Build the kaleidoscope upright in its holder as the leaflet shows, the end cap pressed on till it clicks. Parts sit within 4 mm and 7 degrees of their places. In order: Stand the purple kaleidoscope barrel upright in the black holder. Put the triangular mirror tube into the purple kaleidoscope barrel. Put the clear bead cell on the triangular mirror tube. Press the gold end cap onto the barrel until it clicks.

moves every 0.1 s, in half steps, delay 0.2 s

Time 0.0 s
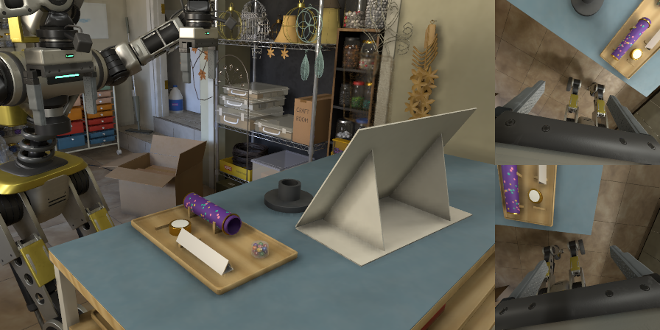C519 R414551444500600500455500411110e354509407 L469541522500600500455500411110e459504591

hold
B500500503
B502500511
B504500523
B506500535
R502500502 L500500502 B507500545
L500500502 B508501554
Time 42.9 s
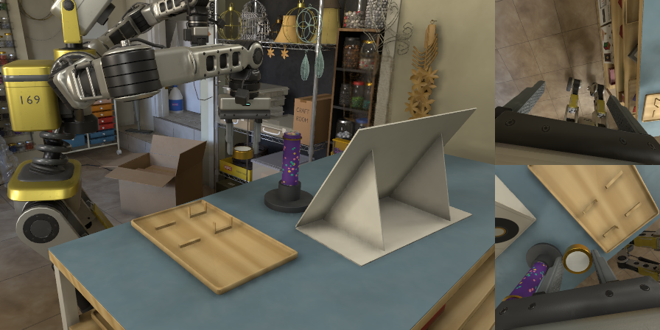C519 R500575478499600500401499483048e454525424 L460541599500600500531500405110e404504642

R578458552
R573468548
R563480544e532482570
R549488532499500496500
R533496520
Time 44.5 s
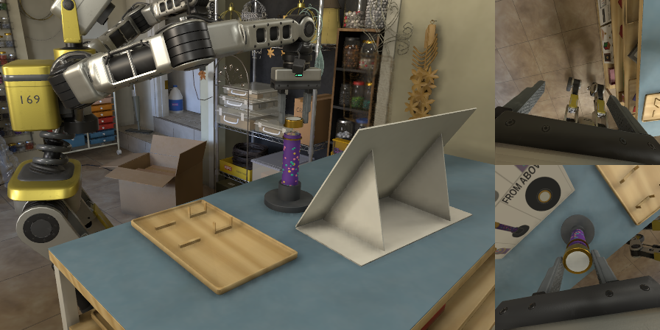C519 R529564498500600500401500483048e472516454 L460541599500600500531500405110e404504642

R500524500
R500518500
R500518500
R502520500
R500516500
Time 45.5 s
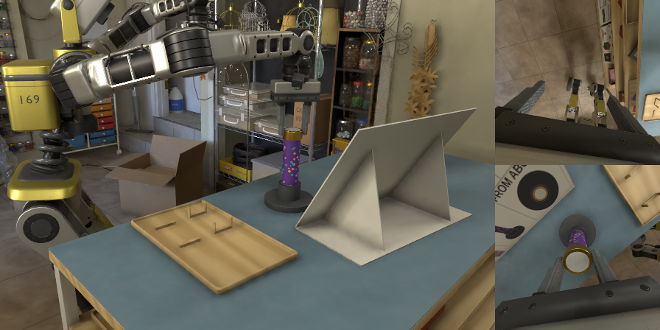C519 R529570498500600501401501483048e473520452 L460541599500600500531500405110e404503642

R502508498
R500502498
R500496498
R500492498
R500488500
hold
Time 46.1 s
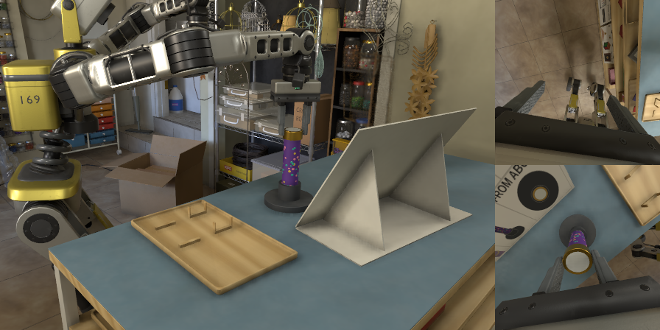C519 R529570498500600501401500483048e473520452 L460542599500600500531500405110e404504642

hold
hold
R500504500
R498510500
hold
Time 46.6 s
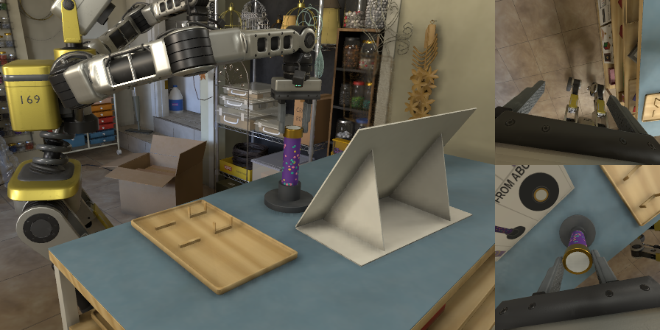C519 R529569498500600501401500483048e473519452 L460541599500600500531500405110e404504642

R500502500
hold
hold
R500500500498500500518
hold
R500500500500500500500
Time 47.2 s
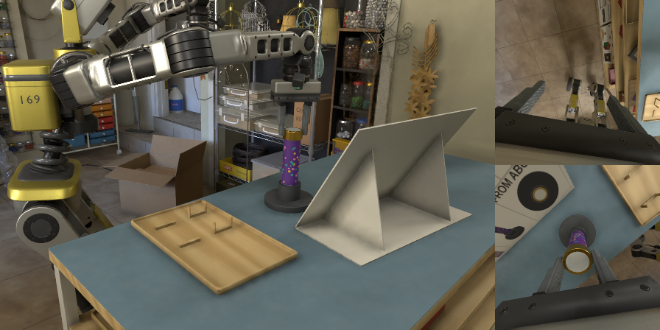C519 R529570498500600501401500483048e473520452 L460541599500600500531500405110e404504642

hold
hold
R500492500
R498482500
R494464501
R488450498
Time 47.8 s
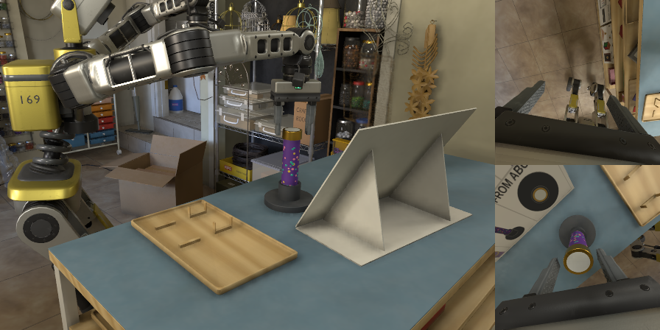C519 R529570498500600500401500483066e473519452 L460541599500600500531500405110e404504642

R473438496
R459434494e477468479
R450442491
R448454491
R459470494
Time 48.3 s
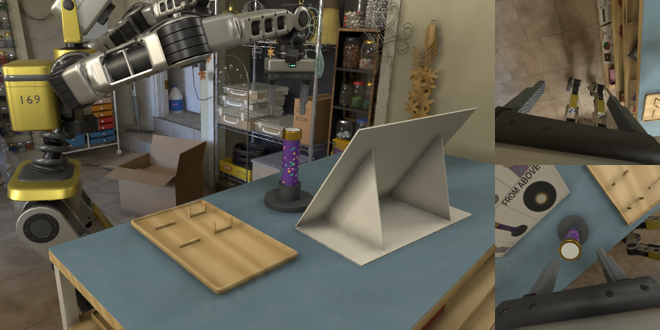C519 R523556497500600501401500483066e469513450 L460542599500600500531500405110e404504642

R469484496
R484494498
hold
hold
hold
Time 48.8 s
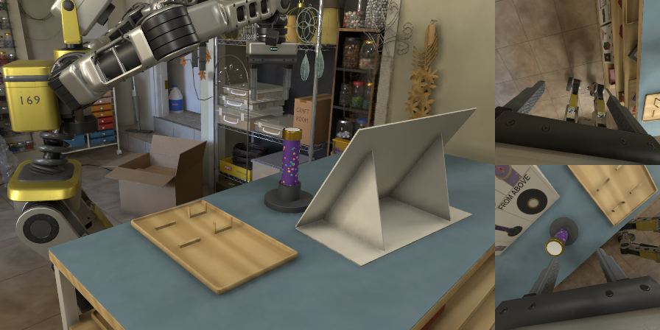C519 R513548495500600500401500483066e465511444 L460541599500600500531500405110e404504642

hold
hold
hold
hold
hold
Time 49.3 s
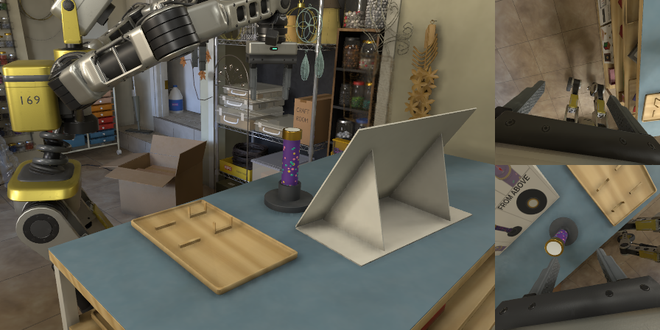C519 R513548495500600500401500483066e465511444 L460541599500600500531500405110e404504642

hold
hold
hold
hold
hold
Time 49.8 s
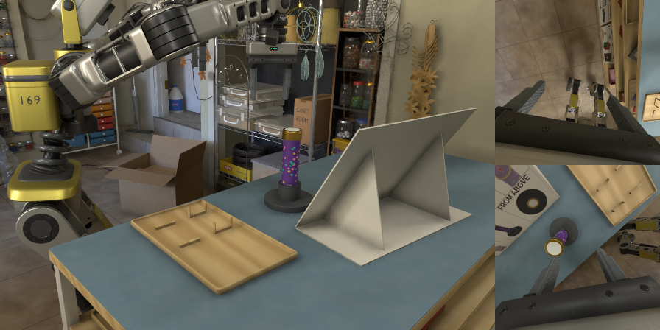C519 R513548495500600500401500483066e465511444 L460541599500600500531500405110e404504642

done
